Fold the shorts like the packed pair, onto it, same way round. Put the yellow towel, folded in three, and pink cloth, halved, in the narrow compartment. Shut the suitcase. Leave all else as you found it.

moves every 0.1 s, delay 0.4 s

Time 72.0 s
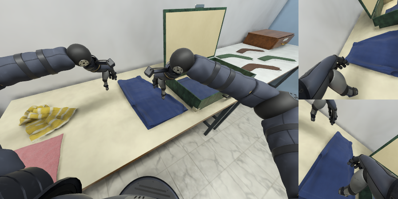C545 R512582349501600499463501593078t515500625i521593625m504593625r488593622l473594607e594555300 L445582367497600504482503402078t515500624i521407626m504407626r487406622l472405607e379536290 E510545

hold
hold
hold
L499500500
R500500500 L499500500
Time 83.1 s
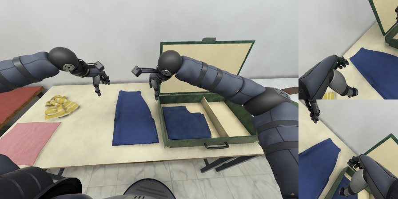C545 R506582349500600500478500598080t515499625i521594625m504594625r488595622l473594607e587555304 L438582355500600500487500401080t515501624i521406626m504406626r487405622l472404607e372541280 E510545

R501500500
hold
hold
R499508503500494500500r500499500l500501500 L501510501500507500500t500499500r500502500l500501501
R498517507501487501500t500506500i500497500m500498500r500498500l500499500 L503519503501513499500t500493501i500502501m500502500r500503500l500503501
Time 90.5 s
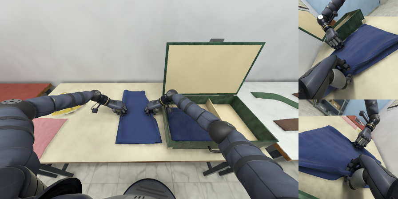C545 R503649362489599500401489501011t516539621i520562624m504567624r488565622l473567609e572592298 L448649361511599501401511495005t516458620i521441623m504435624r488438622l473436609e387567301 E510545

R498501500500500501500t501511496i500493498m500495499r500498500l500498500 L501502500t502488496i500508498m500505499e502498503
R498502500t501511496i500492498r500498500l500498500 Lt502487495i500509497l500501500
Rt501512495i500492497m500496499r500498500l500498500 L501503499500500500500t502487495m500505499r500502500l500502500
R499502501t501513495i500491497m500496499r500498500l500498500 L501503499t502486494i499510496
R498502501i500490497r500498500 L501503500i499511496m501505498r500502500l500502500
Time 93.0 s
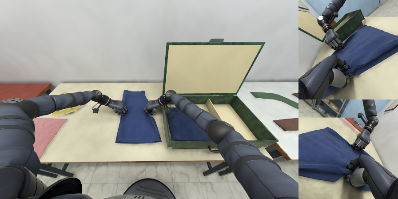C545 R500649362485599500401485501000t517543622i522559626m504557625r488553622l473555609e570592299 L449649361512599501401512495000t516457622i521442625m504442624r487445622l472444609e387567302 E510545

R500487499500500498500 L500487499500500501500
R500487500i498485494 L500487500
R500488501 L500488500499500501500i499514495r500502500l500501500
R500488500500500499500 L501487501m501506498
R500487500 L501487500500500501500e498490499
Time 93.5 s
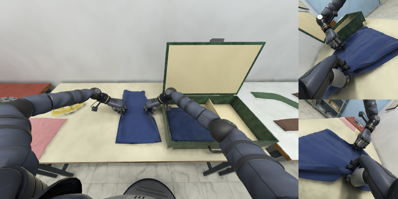C545 R500644361488599500401488502000t518543622i522558626m504557625r488553622l473554609e572590299 L449644361511599501401511495000t516457622i521442625m504442625r487446622l472444609e386564301 E510545

R500487500500500498500 L500487499t502483492i500515495
R500487500 L500488499500500501500t502482492m500507497
R500488499500500499500 L500488500500500502500l500501500
R500488500500501499500 L500488500r500501499
R500488500 L500489500500500501500i499515494m500507497r500502499
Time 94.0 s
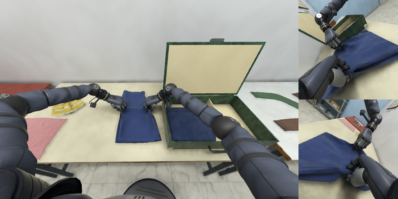C545 R500637362490600500400490501000t517543622i521558626m504557625r488553622l473553609e574587300 L449637361509600501401509495000t516457622i520442625m505442625r487447622l472445609e385560300 E510545

R500493500500500499500 L500492500
Li500515494
hold
hold
R500499499
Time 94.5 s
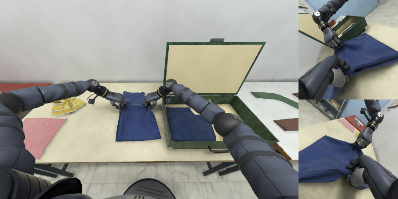C545 R500631362493600501400493502000t517543622i521558626m504557625r488553622l473553609e575584301 L449631361507600501400507495000t516457622i520442626m504443625r487448622l472446609e384557300 E510545

Lt501481491
hold
hold
R501490500501500500500e504493502 L500490499501500500500
R501480500502500500500e508488502 L500480499502500500500
R501474499502500500500 L499475499502500500500
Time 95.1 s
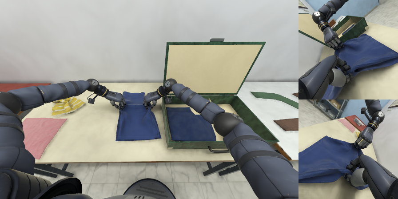C545 R500631361493600500400493502000t517543622i521558626m504557625r488552622l473553609e575583301 L449631361507600501400507495000t517457622i522442626m504443625r487448622l472446609e384557299 E510545

R501475499502500500500 L499475499502500500500
R501475500502500500500 L500475500503499500500
R501475500502500500500 L500475500
R501474500502501500500 L500474500502500500500e497488495
R501474500502501500500 L500474499502500500500
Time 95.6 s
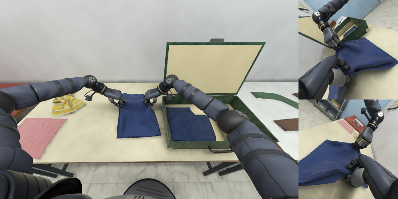C545 R500623362493600503400493502000t517543622i521558626m504557625r488553622l473553609e577580302 L449623361507600503400507495000t517457622i522442626m504443625r487448622l472446609e382554298 E510545

R501474499502500500500 L500473499502500500500
R501473499502500500500 L500473499502500500500
R500472500503500500500e504484502 L500473500502500501500
R501472500503500500500e504483502 L500472500503500501500
R501472500503500500500e504485501 L500471499503500500500
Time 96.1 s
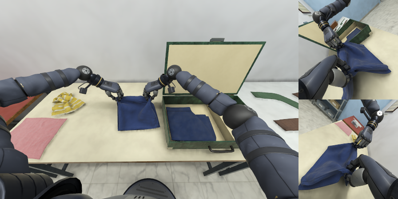C545 R501608362493600507400493502000t517543622i521558626m504557625r488553622l473553609e580574303 L449609361507599507400507494000t517457622i522442626m504442625r487448621l472446609e380549294 E510545

R501470499504500500500e503485502 L500470499504500500500
R501468499504500500500e504483501 L500468500505499500500
R501466499504501500500 L501467500505499500500
R501466500505501500500 L501466499504500500500
R500465500505500500500 L501465499504500501500
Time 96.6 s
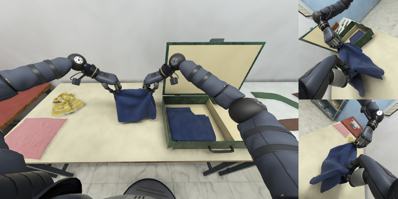C545 R501594362493599513400493502000t517543622i521558626m504557625r488553622l473553609e582566304 L449594361506599513400507495000t517457622i522442626m504442625r487449621l472446609e378545292 E510545

R500466500505500500500 L501465500505500501500
R500467500504500500500 L501467500505500500500
R501468500504500500500t501519491 L501469500504500500500e501489498
R501470499505501500500 L501470500504499500500
R502474499505501500500 L501474500504499500500
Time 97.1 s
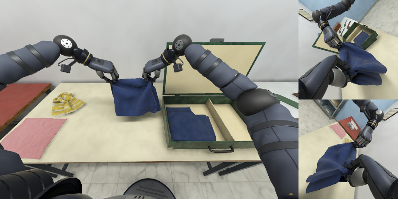C545 R501575362493597521400493502000t517543622i521558626m504557625r488553622l473553609e583557305 L449575361505598522400507495000t517457622i522442626m504442625r487449621l472446609e377541289 E510545

R502477500505500500500 L502478500505500500500
R502480501504500499500 L503480501504500500500
R503483501503500499500 L503483501503500500500
R505485501503500500500 L504484501503500500500
R507486501503501500500e505491497 L506485501503500501500
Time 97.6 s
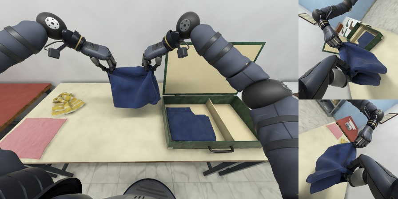C545 R502561363494596529400493502000t517543622i521558626m504557625r488553622l473553609e583548305 L450561362505596529400507494000t517457622i522442626m504442625r487449621l472446609e378536289 E510545

R508487501503501500500e507491496 L507488501503499501500
R507489501503500500500 L507490501503499500500
L505494500
R501498500 L501498500501500500500
hold
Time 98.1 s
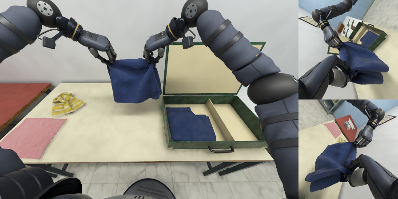C545 R504550364495593536400493502000t517543622i521558626m504557625r488553622l473553609e584543304 L452551363504593536400507495000t517457622i522442626m504442625r487449621l472446609e379533290 E510545

hold
hold
hold
L500499498
hold
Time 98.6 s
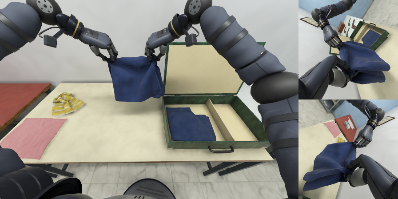C545 R506549364494593537400493502000t517543622i521558626m504557625r488553622l473553609e585542303 L454549363504593538400507494000t517457622i522442626m504442625r487449621l472446609e380532290 E510545

hold
hold
hold
hold
hold
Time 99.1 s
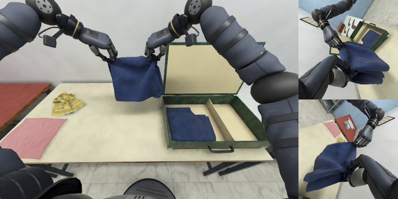C545 R506549364494593537400493502000t517543622i521558626m504557625r488553622l473553609e585542304 L453549363504592538400507494000t517457622i522442626m504442625r487449621l472446609e380533290 E510545

hold
hold
hold
hold
hold
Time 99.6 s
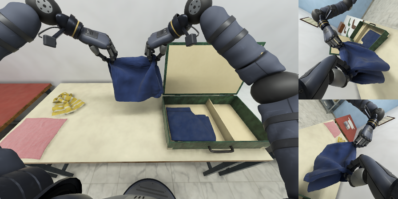C545 R505549364494593537400493502000t517543622i521558626m504557625r488553622l473553609e585542304 L453549363504592538400507494000t517457622i522442626m504442625r487449621l472446609e380533290 E510545

hold
hold
hold
hold
hold
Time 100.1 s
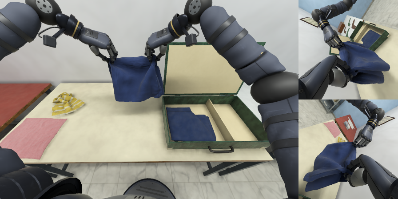C545 R505549364494593537400493502000t517543622i521558626m504557625r488553622l473553609e585542304 L453549363504592538400507494000t517457622i522442626m504442625r487449621l472446609e380533290 E510545

hold
hold
hold
hold
hold
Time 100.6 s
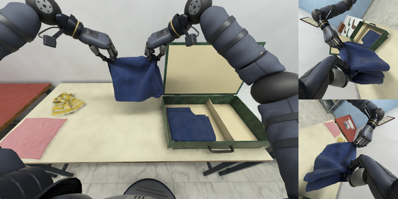C545 R505549364494593537400493502000t517543622i521558626m504557625r488553622l473553609e585542304 L453549363504592538400507494000t517457622i522442626m504442625r487449621l472446609e380533290 E510545

hold
hold
hold
hold
hold
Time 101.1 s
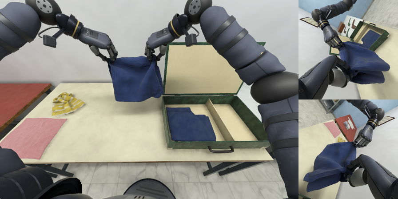C545 R505549364494593537400493502000t517543622i521558626m504557625r488553622l473553609e585542304 L453549363504592538400507494000t517457622i522442626m504442625r487449621l472446609e380533290 E510545

hold
hold
hold
hold
hold
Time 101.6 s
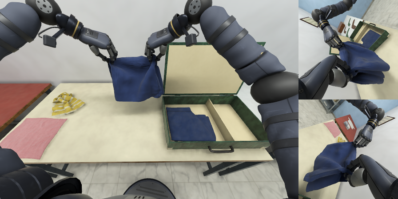C545 R505549364494593537400493502000t517543622i521558626m504557625r488553622l473553609e585542304 L453549363504592538400507494000t517457622i522442626m504442625r487449621l472446609e380533290 E510545

hold
hold
hold
hold
hold
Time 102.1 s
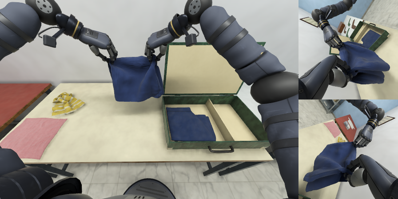C545 R505549364494593537400493502000t517543622i521558626m504557625r488553622l473553609e585542304 L453549363504592538400507494000t517457622i522442626m504442625r487449621l472446609e380533290 E510545

hold
hold
hold
hold
hold
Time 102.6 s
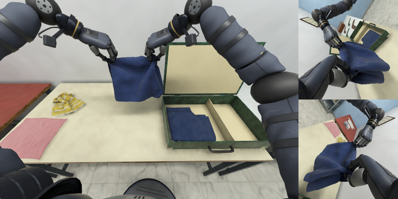C545 R505549364494593537400493502000t517543622i521558626m504557625r488553622l473553609e585542304 L453549363504592538400507494000t517457622i522442626m504442625r487449621l472446609e380533290 E510545

hold
hold
hold
hold
hold
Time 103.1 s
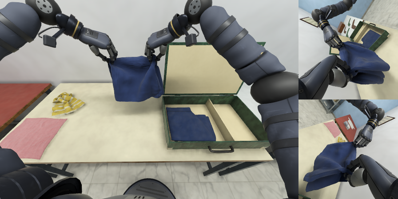C545 R505549364494593537400493502000t517543622i521558626m504557625r488553622l473553609e585542304 L453549363504592538400507494000t517457622i522442626m504442625r487449621l472446609e380533290 E510545

hold
hold
hold
hold
hold
hold
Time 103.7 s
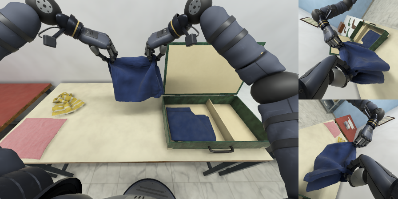C545 R505549364494593537400493502000t517543622i521558626m504557625r488553622l473553609e585542304 L453549363504592538400507494000t517457622i522442626m504442625r487449621l472446609e380533290 E510545

hold
hold
hold
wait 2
R505499499501500500500 L505499500
R510498499 L509498500501500500500
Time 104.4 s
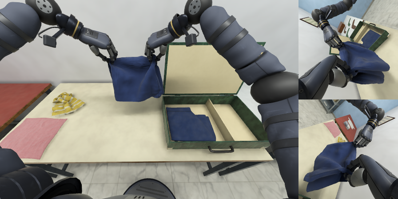C545 R505549364494593537400493502000t517543622i521558626m504557625r488553622l473553609e585542304 L453549363504592538400507494000t517457622i522442626m504442625r487449621l472446609e380533290 E510545

R514498500 L512498500
R515499500501500500500 L514498500501500500500
R516499500 L514499500
R517499501 L515499500501500500500e506493504
R519499501501500500500 L517499501
R522499501 L520499501502500501500
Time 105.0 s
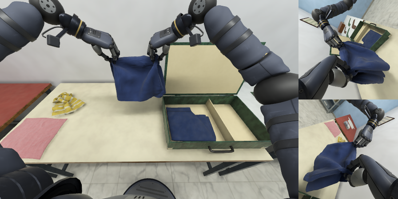C545 R509548364494592538400493502000t517543622i521558626m504557625r488553622l473553609e587542303 L457549363504592539400507495000t517457622i522442626m504442625r487449621l472446609e381532291 E510545

R526499500502501500500 L524500501
R529500501 L527500500
R531500502501500500500 L530499501502500500500
R533500502501500500500e518502489 L531499501e517488511
R535500501502500500500 L533500502
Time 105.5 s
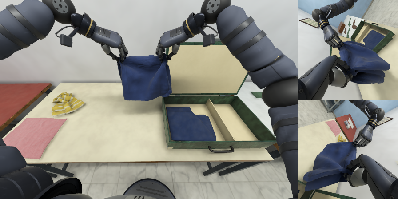C545 R519548365494592540400493501000t517543622i521558626m504557625r487553622l473553609e593544300 L466548364504591540400507495000t517457622i522442626m504442625r487449621l472446609e385528295 E510545

R537499501 L535500502502499501500
R538500502501500500500 L536500502
R539500503 L536499502502500500500e525488513
R539500503501501500500 L536500502e527488512
R538500502502501500500 L536500502502500500500e528489512
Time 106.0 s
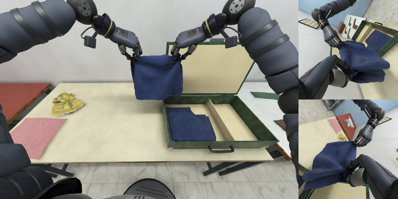C545 R536548366494590543400493502000t517543622i521558626m504557625r487553622l473553609e603546295 L482548365504591542400506495000t517457622i522443626m504442625r487449621l472446609e394523302 E510545

R538500502 L536500503e529491512
R538500503501500499500 L535500503501500501500e530492511
R535500503502500499500 L533501503502499501500e530493509
R533500503 L532501504e528494507
R531500502501500500500 L529500503502500500500e527495506
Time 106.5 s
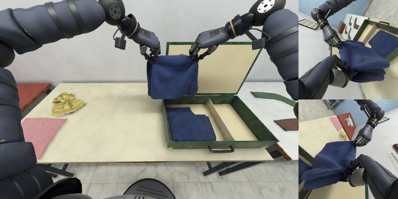C545 R557549368494589545400493502000t517543622i521558626m504557625r487553623l473553609e611548289 L502548367502589545400505495000t517457622i522443626m504442625r487449621l472446609e408517309 E510545

R529500502501500500500 L527500503e525496505
R526500503502501500500 L523500504502500501500
R523501503 L520501504
R520503504501500499500 L518503504501499501500
R518505505 L517506505501499501500
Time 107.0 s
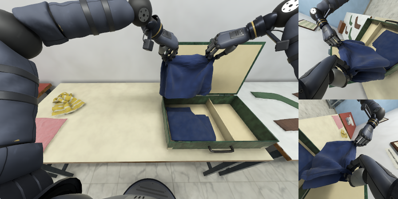C545 R574549370495588547400493501000t517543622i521558626m504557625r487554623l473553609e614548286 L519549369501588547400504495000t516457622i522443625m504442625r487449621l472446609e424514314 E510545

R516509505501501500500 L515510506
R515513505501501500500 L513513506501500502500
R513514504 L510514506
R509514504501500500500 L507515505501500502500
R505515503 L502515505e505502501
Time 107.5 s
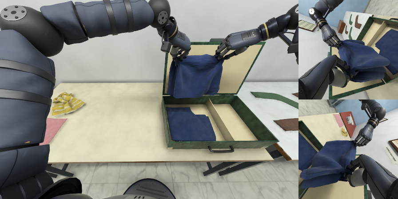C545 R588551373495587549400493501000t517543622i521558626m504557625r487554623l473553609e615548285 L533551371500587549400503495000t516457622i522443625m504441626r487449621l472446609e437513317 E510545

R502515503 L499515504
R501515502 L498516503
R501516502 L499518503
R501518502e503507497 L499518503
R501519502e503508496 L498519503
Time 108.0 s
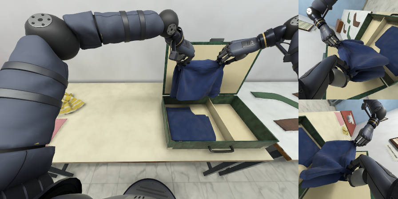C545 R594559375494586550400493502000t517543622i521558626m504557625r487554623l473553609e615551285 L539558374498587550400500495000t516457622i522443625m504441626r487449621l472446609e443516319 E510545

R500519501e503508497 L498521502500499500500
R499519501 L497519502
R499511500 L497511501
R500503499 L497504501
R500499499
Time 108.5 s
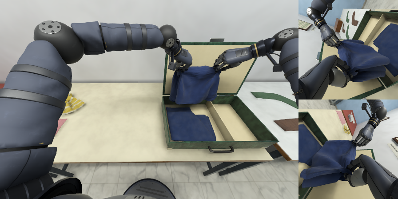C545 R595568377495586550400493502000t517543622i521558626m504557625r487554623l473553609e616556284 L540568375498587550400500495000t516457622i522443625m504441626r487449621l472446609e444520320 E510545

hold
hold
hold
hold
hold
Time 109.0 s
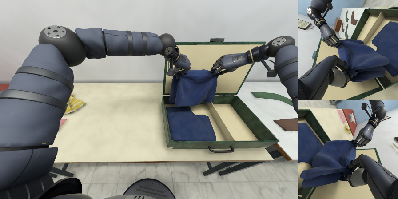C545 R595574377494586550400493502000t517543622i521558626m504557625r487554623l473553609e617558283 L540573376498587550400500495000t516457622i522443625m504441626r487449621l472446609e444522321 E510545

hold
hold
hold
hold
hold
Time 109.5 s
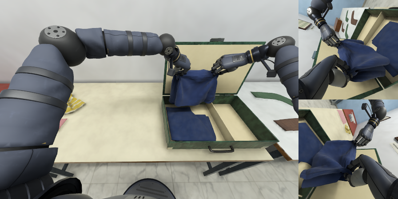C545 R595574377494586550400493502000t517543622i521558626m504557625r487554623l473553609e617558283 L540573376498587550400500495000t516457622i522443625m504441626r487449621l472446609e444522321 E510545

hold
R499503501 L497504502
R498508503 L496509504
R498510504 L496511505
R498509503 L496510504
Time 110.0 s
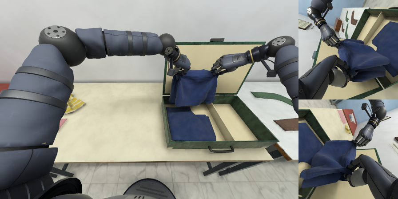C545 R595574377494586550400493502000t517543622i521558626m504557625r487554623l473553609e617558283 L540573376498587550400500495000t516457622i522443625m504441626r487449621l472446609e444522321 E510545

R498509501 L496510502
R499509499 L496509500
R499508496 L497509498e499498499
R499507494501500500500 L497509495501500500500
R500508490 L497508491502500500500
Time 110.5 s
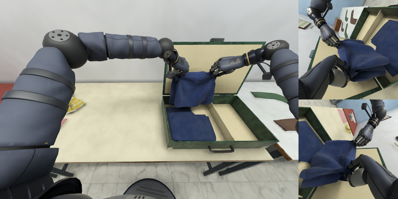C545 R594577378495586550400493502000t517543622i521558626m504557625r487554623l473553609e616560283 L539577377498587550400500495000t516457622i522443625m504441626r487449621l472446609e444524322 E510545

R500507487502500500500 L497508488
R499507486 L498507487501499501500
R500507486501501500500 L498507487501499501500
R500508489501501500500 L498508490
R500508492501500500500 L497509494501500500500
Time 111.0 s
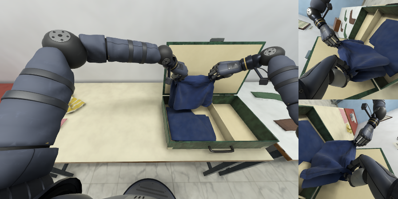C545 R594583376495586551400493502000t517543622i521558626m504557625r487554623l473553609e619564280 L539583375498586551400501495000t516457622i522443625m504441626r487449621l472446609e443524322 E510545

R499509496501500500500 L497510497
R499510498501500500500 L497511499501499500500
R500510499501500500500 L497512500
R500511500 L498512501501499501500e502502501
R500511501501500500500 L498512502e503502501
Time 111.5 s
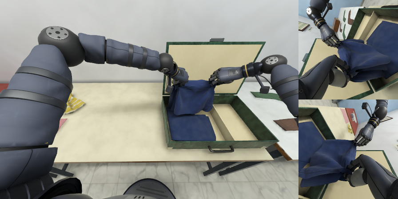C545 R594587371495585553400493502000t517543622i521558626m504557625r487554623l473553609e623568273 L539587369498585552400500495000t516457622i522443625m504441626r487449621l472446609e443522322 E510545

R500512501 L498512503501500500500
R500513502501501500500 L497513503502500500500
R499513503 L497514504
R499513504501500500500 L497514505
R500512504 L498514506501499500500
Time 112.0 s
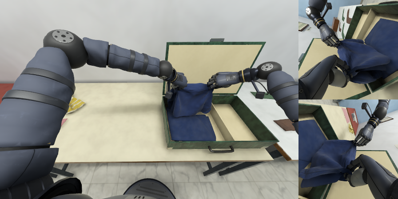C545 R594594370495584554400493501000t517543622i521558626m504557625r487554623l473553609e624571271 L539594369497584554400500495000t516457622i522443625m504441626r487449621l472446609e444524322 E510545

R500508503501500500500 L498509504
hold
hold
hold
hold
